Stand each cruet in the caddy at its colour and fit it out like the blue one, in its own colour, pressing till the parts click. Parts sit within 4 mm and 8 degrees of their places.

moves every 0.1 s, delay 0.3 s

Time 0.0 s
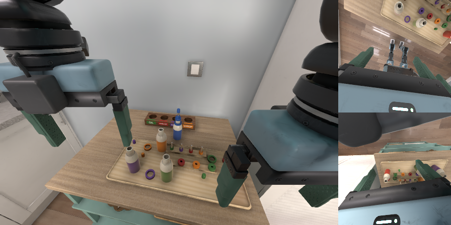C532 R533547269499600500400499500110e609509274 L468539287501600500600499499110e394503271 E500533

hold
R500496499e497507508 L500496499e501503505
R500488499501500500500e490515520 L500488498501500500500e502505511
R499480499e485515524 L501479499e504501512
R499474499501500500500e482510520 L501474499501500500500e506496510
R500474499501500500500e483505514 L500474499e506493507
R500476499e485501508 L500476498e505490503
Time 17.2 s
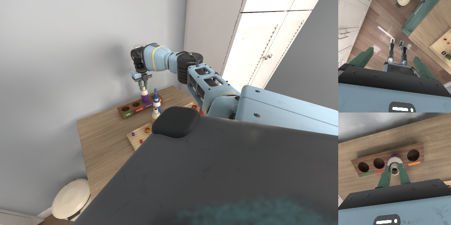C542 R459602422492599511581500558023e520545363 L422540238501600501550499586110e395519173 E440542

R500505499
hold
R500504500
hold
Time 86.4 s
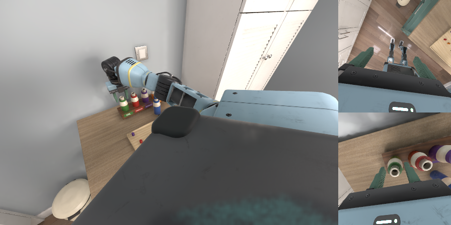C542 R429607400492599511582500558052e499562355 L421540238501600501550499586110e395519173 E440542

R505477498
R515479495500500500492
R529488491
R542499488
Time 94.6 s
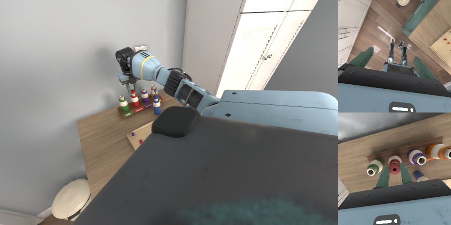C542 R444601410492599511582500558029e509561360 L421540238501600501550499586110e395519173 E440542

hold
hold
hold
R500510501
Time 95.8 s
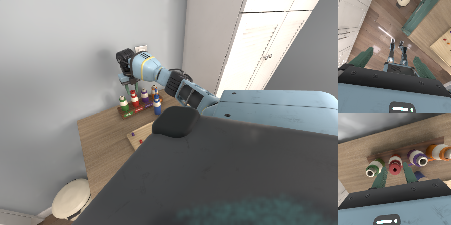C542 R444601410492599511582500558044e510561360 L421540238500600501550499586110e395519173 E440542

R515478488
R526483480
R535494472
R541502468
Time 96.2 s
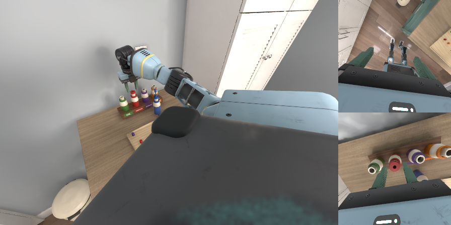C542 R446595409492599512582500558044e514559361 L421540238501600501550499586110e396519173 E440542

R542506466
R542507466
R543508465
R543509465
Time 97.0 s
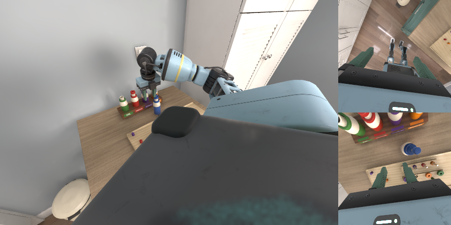C542 R476595385492599513582500558044e554559363 L421540238501600501550499586110e395519173 E440542

R531533475
R523536482
R515536488
R507531493499500500500
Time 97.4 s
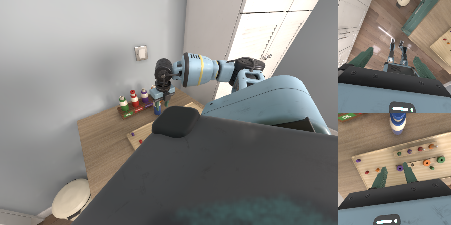C542 R492603371492599512582500558044e573546357 L421540238501600501550499586110e395519173 E440542

R504526496
R502517499
R501511500
R500505500
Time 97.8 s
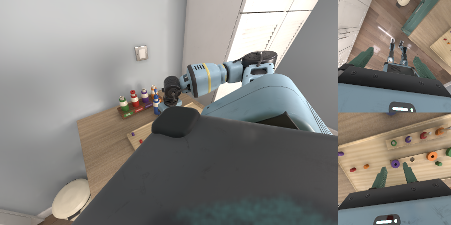C542 R499618365492599511582500558044e578541354 L421540238501600501550499586110e395519173 E440542

hold
R500500500
hold
hold
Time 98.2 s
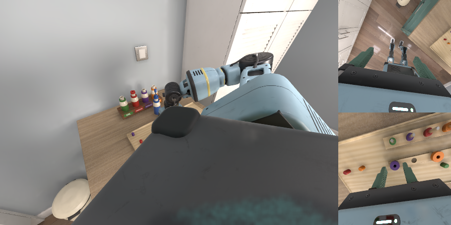C542 R500623365492599511582500558044e577543355 L421540238501600501550499586110e395519173 E440542

R500505500
R500510500
R500514499
R500514499
R500511500
R500506500
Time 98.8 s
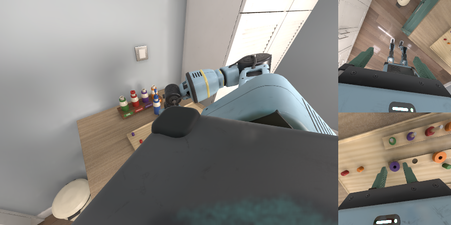C542 R500627365492599511582500558044e576544355 L421540238501600501550499586110e395519173 E440542

R500503500
hold
hold
R500500500500500500460
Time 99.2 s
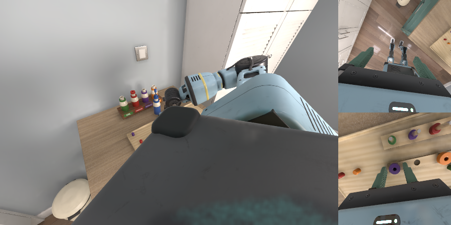C542 R500630365492599511582500558044e575546356 L421540238501600501550499586110e395519173 E440542

R500500500500500500460
R500500500500500500462
hold
R500499500
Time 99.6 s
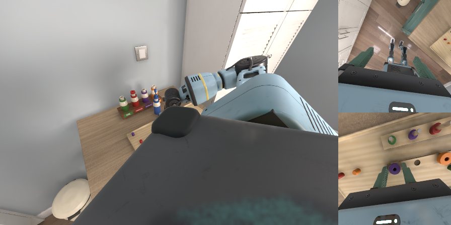C542 R500630365492599511582500558031e575546356 L421540238501600501550499586110e395519173 E440542

R500494500
R500486500
R499474501
R498462503
R496454506
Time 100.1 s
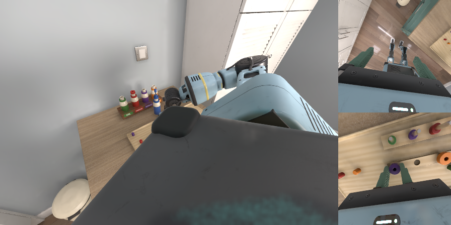C542 R500629365492599511582500558029e576545355 L421540238501600501550499586110e395519173 E440542

R493451511
R488452517500500499500
R484454522
R480459527
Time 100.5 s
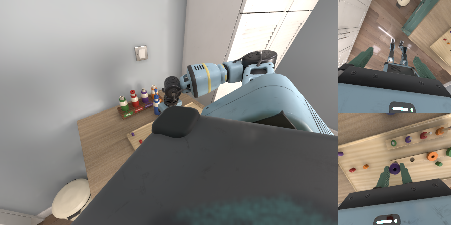C542 R499611367491599511582500558029e578540354 L421540238501600501550499586110e395519173 E440542

R477465532
R473471537501500500500e460531516
R471476540e452526515
R469481541
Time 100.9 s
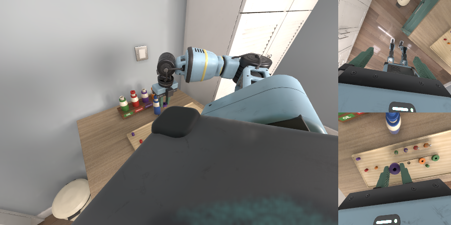C542 R493594375492599511582500558029e573546357 L421540238501600501550499586110e395519173 E440542

R469486542
R469490543e449500507
R468490544e450492504
R469493544
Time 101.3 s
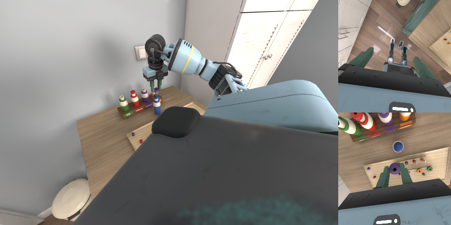C542 R480582393492599510581501558029e548558364 L421540238500600501550499586110e395519173 E440542

R470500542
R475510535
R481519528
R488523519
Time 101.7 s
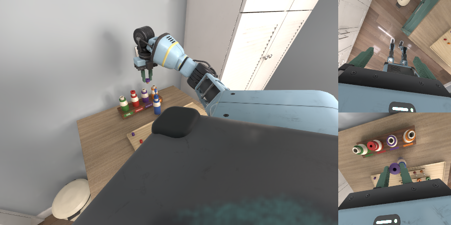C542 R468579409492599509581501558029e532555365 L421540238501600501550499586110e395519173 E440542

R494523511
R498517506
R500510503
R500505501
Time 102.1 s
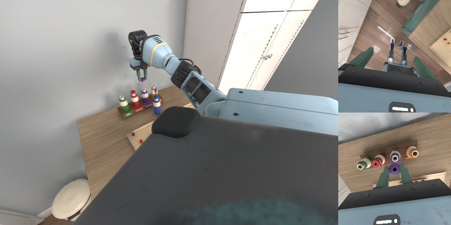C542 R460585420492599509581501558029e517553362 L422540238501600501550499586110e396519173 E440542

R500503500
hold
hold
hold
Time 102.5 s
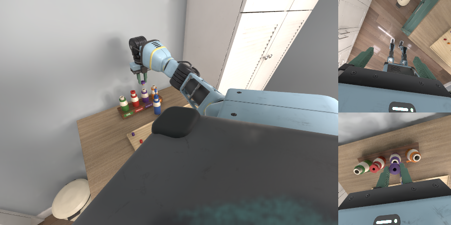C542 R459590421492599511581501558029e516555362 L422540238501600501550499586110e395519173 E440542

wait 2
R500505501
R500510501
R500515501
R500516501
R500514500
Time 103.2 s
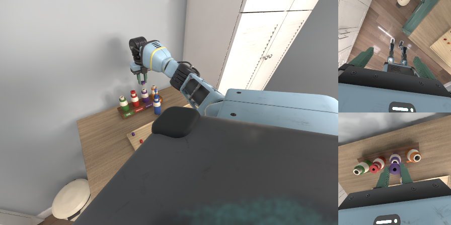C542 R459592422492599511582500558029e516556362 L421540238501600501550499586110e395519173 E440542

R500513500
R500514500
R500515500
R500514500
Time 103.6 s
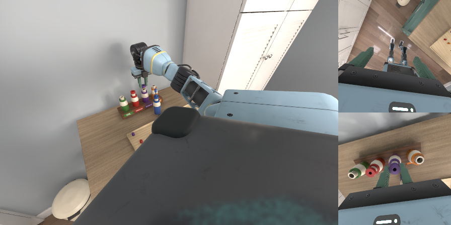C542 R459597422492599511582500558029e517558362 L422540238501600501550499586110e395519173 E440542

R500517500
R500517501500500499500
hold
hold
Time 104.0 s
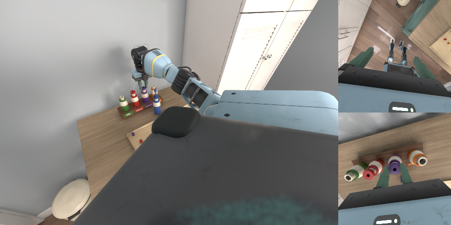C541 R459601423491599512582501558029e517560363 L421540238501600501550499586110e395519174 E440542

hold
R501509501
R501502501499500498515
R501500501
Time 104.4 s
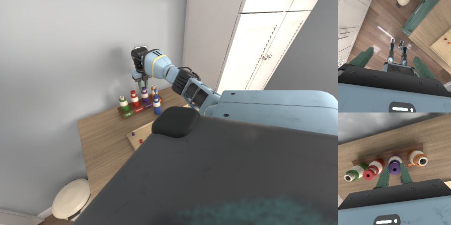C541 R459601423491599513582501558029e518560363 L421540238501600501550499586110e395519174 E440542

hold
hold
R500498499
R499494500
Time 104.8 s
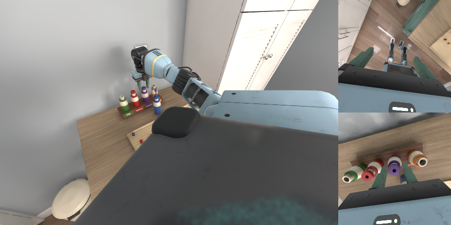C542 R460601422492599512582500558044e518560362 L422540238501600501550499586110e396519172 E440542

R500487500
R504474498
R510464494
R521464487500500501500
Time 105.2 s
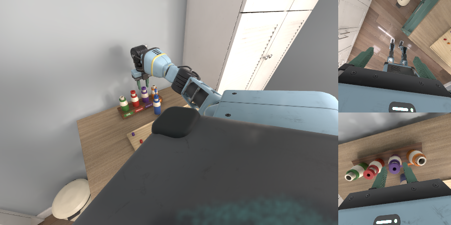C542 R459599422492599512582500558044e517559362 L422539238501600501550499586110e396519173 E440542

R533472481
R543486477501500501500
R547497473
R548505472
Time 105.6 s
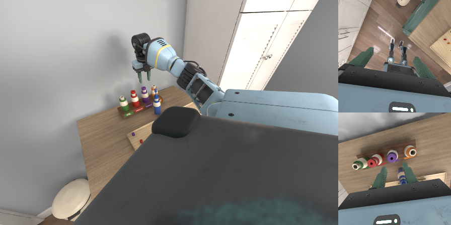C542 R467584417491599512582500558044e529555364 L422540238501600501550499586110e396519173 E440542

R548509472500500500500
R548512472
R547513471
R546516471499500501500
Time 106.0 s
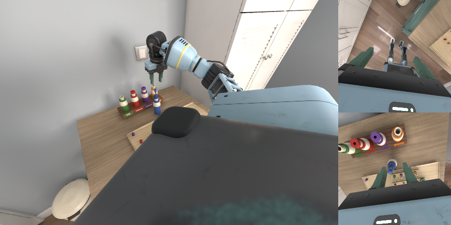C542 R485583407490599514582500558044e549556364 L422540238501600501550499586110e395519173 E440542

R545520472
R544525474500500501500
R540530476e534468469
R534536479500500501500e523481476
